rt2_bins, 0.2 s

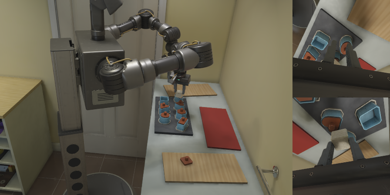R 520 29 985, 19 20 -96, -74 67 -1, 38. L 522 154 998, 0 -12 -99, 100 4 0, 24. Base. Camera -113 -1131 1647, 30 82 -48, 95 -32 5

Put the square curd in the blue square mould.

0 101 149 122 128 129 163 167 143 149 125 141 129 124 198 128 128 128
